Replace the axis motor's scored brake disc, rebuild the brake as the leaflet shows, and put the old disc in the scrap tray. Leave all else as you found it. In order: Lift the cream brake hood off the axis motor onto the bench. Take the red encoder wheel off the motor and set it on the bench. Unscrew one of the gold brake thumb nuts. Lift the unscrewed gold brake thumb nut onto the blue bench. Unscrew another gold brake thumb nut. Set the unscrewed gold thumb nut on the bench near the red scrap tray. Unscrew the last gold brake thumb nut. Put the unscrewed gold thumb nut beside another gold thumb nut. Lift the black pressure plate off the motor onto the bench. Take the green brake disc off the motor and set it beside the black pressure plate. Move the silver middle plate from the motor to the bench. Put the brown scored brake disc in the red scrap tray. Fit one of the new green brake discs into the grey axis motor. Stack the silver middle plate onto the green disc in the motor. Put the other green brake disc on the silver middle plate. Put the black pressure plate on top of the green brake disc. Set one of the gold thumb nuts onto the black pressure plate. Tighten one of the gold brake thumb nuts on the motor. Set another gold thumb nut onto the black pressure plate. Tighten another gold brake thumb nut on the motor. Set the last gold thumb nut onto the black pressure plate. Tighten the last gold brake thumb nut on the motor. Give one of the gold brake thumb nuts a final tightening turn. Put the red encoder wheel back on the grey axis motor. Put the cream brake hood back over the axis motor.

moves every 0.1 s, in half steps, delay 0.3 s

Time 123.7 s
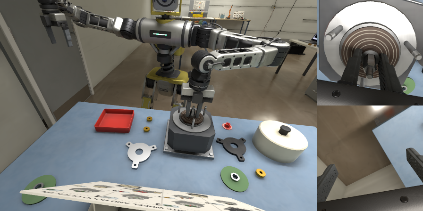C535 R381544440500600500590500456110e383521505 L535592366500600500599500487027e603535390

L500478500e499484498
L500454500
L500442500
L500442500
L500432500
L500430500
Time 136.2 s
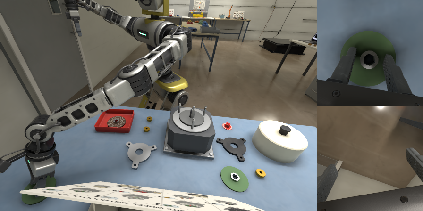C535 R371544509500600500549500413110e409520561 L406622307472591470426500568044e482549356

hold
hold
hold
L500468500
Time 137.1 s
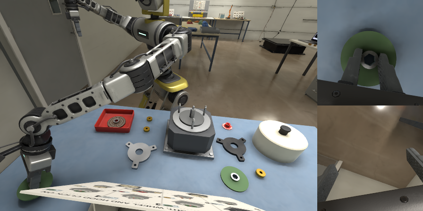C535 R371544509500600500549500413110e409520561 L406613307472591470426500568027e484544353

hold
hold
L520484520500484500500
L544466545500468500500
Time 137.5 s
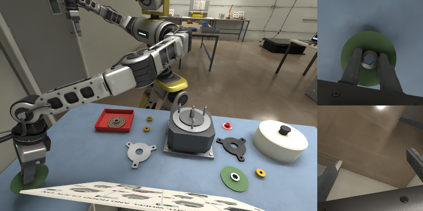C535 R371544509500600500549500413110e409520561 L406606307473591470426500568027e486539351

L559456562500458500500
Re500502500 L563454568502454499500e552458481
L565454570502452499500e542462487
L567452571502450499500e535466492
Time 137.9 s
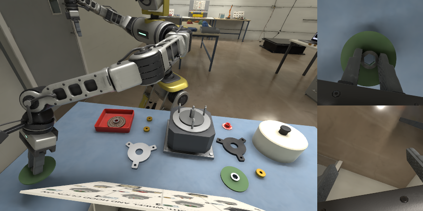C535 R371544509500600500549500413110e409520561 L413601313477591466417500556027e492535348

L569452570502450499500e532472494
L568452572502450499500e524476496
L567452574502450499500e516476499
L567452574501450497500e516478499
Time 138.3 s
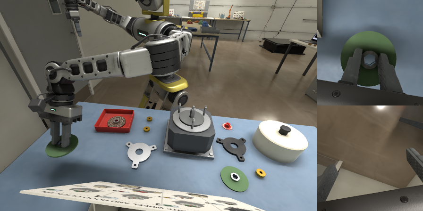C535 R371544509500600500549500413110e409521561 L427590328490591460403499523027e502527344

L568450572501450497500e508476502
L567452574502452499500e507478503
L561456568502456499500e505476504
L551462557502462499500e504466507
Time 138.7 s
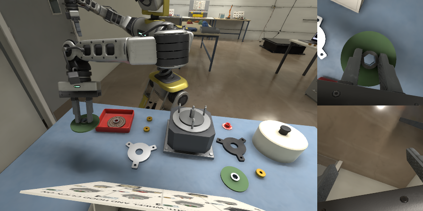C535 R371544509500600500549500413110e409521561 L442580344505591459401499486027e507522344

L531478533501476497500e503470505
L510492512
hold
hold
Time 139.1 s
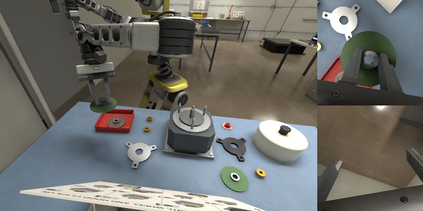C535 R371544509500600500549500413110e409521561 L454571356516591463410499457027e509516344

B500500501
B500500510
B500500523
R501500497 L502500499 B500500531
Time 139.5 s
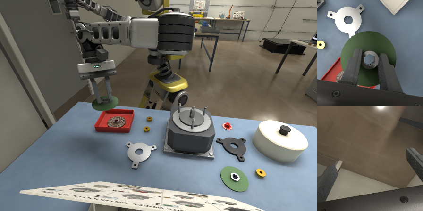C535 R371544509500600500549500413110e409521561 L454571357518591463410500456027e509514345

B500500525
R500500500 B500500513
R499500503 B498500511
R499500503 B495500522
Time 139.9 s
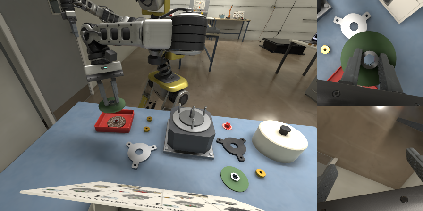C535 R369544501500600500554500416110e404521556 L461571354520591464413500451027e516514345

R502498499 B492500538
L504500500 B490500551
R501500497 B488499561
B486499567
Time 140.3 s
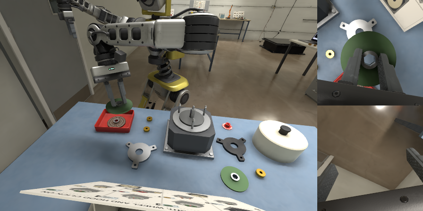C535 R368544493500600500559500419110e400521551 L470571353523591466416500445027e523514347

R500500500 B485499571
B485499573
B486499571
L500500500 B487499566
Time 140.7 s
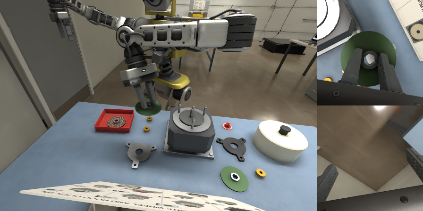C535 R370544471500600500573500432110e391520535 L497571353528591471428500430027e549515356

B489499558
B491500548
B493500536
R498500501 L497500499 B495500522
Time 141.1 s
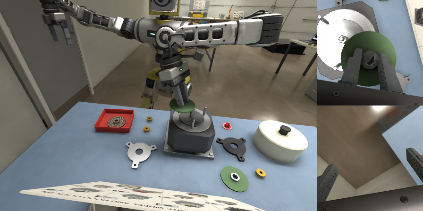C535 R377544447500600500586500449110e384520514 L526571358534591477444500417027e576515373

B498500509
R497502502 L496498500
hold
R500500500
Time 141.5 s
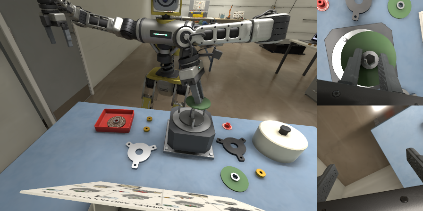C535 R382544438500600500590500457110e382520503 L538571363536591481452500412027e589515384

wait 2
L498502501
L493518512500494500500
L487534520500490500500
L488526515
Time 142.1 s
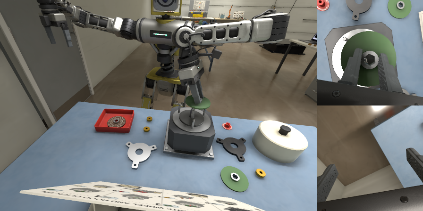C535 R382544438500600500590500457110e382521503 L538571363536591481452500412027e589514384

hold
L499500503501500502500
hold
L500502500
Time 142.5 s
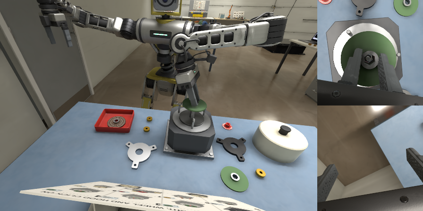C535 R382544438500600500590500457110e382521503 L536576365537591482457500410027e587516383

L501508497500502500500
L501516497500504500500
L500520500500504500500
L500522500
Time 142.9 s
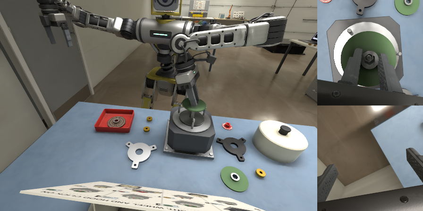C535 R382544438500600500590500457110e382521503 L536576366536592483457500410027e587516383

L500524500
L500528500
L500536500
L500540500
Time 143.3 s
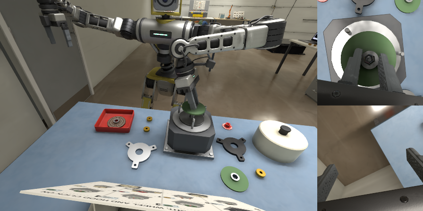C535 R382544438500600500590500457110e382521503 L536580365536592482454500411027e587518382

L500534500
L500524500
L500512500
hold
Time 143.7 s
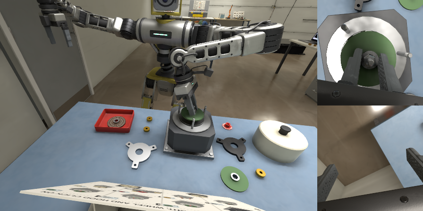C535 R382544438500600500590500457110e382521503 L536588365536592482454500411027e586522381

hold
L500502500500500500518
hold
L500502500
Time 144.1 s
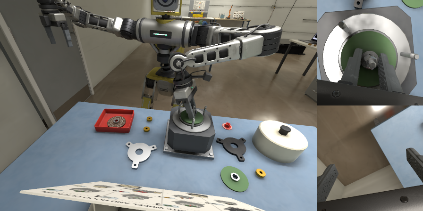C535 R382544438500600500590500457110e382521503 L536591365536592482455500411027e586523381

hold
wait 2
L500468500e505482504
L499434498501500502540e505464508
L492412498501494502540
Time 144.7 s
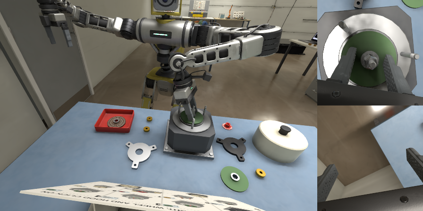C535 R382544438500600500590500457110e382521503 L536591365536591482455500411044e586523381

L477414494502482503540e481452503
L446444483503458508527e449458490
L416478473503434512500e419480478
L400500467501424516500e411500477
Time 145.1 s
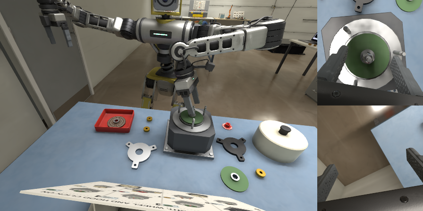C535 R382544438500600500590500457110e382521503 L535579365536592483456500410083e586517382

L397508467499422517500e416512481
L400514467498422518500e421518485
L402526466495420518500e427522490
L409548466492420517500
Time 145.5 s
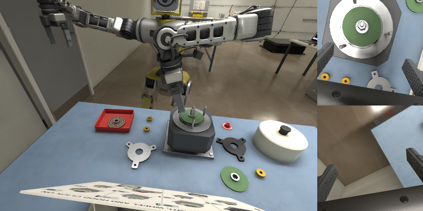C535 R381544438500600500590500457110e382521503 L519572360531595499498500400110e571512379

L421566470488418515500
L433582474485420514500
L444592477483422511500
L458598479484420508500
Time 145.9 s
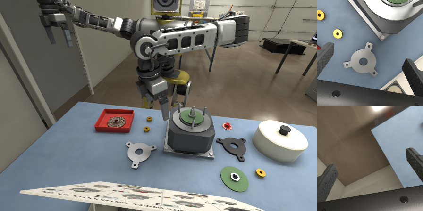C535 R381544438500600500590500457110e382521503 L498577354516598511555501416110e555517377

L471600485485426507500
L485596491489450505500
L495582496492476503500
L501548497496490500500
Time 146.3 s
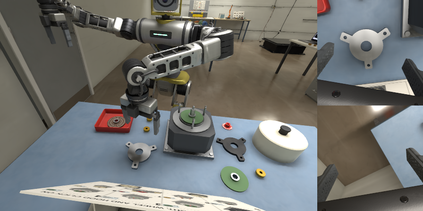C535 R382544438500600500590500457110e382521503 L485596349503600506593500462110e548528376

L502516499
hold
hold
L499520491
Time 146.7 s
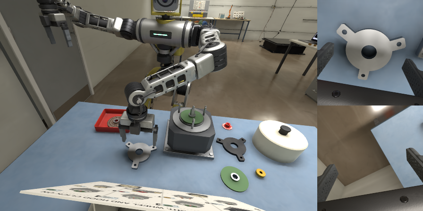C535 R382544438500600500590500457110e382521503 L483612348500600500599500487110e545536377

L498538482500502500500
L499540484e483522506
L500532488e484512505
L500530496e489516505
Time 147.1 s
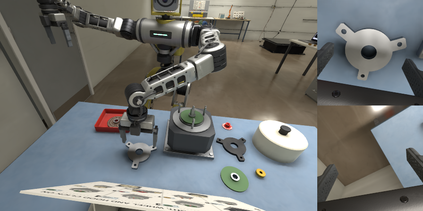C535 R382544438500600500590500457110e382521503 L483614347500600500599500487110e545537377

L499528498
L500516500
hold
hold
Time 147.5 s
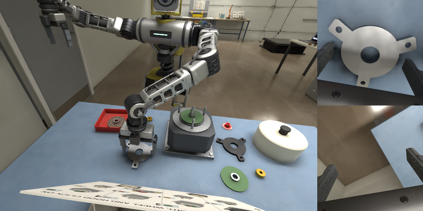C535 R382544438500600500590500457110e382521503 L483621344500600500599500486110e541542378

hold
L500500500500500500470
hold
hold
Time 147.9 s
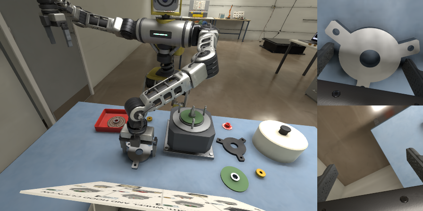C535 R382544438500600500590500457110e382521503 L483624344500600500599500486110e541543378

hold
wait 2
L500468500
L500436500
L499418498
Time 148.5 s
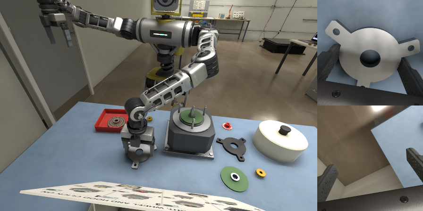C535 R382544438500600500590500457110e382521503 L483624344500600500599500486091e541543378

L500422500
L497450499e506466498
hold
L500498500
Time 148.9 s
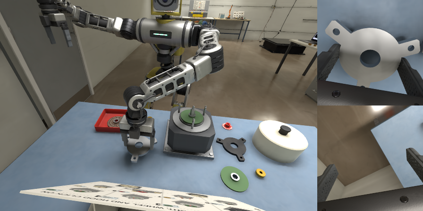C535 R382544438500600500590500457110e382521503 L483614344500600500599500486091e544538377

hold
L501490502
L507466503
L513438506
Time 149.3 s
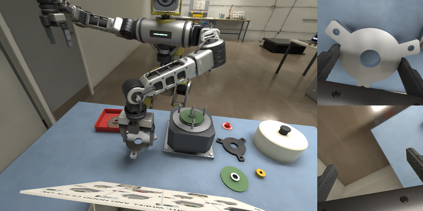C535 R382544438500600500590500457110e382521503 L483608344500600500599500486091e544534377

L524418511
L533408514
L542410518e557444503
L550416522
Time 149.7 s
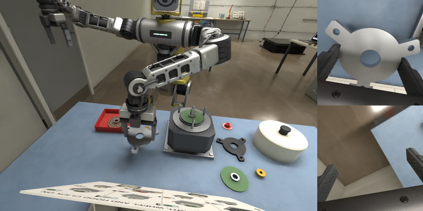C535 R382544438500600500590500457110e382521503 L485599345500600500599500486091e547530376

L561426527
L571438533
L581458536
L587474539
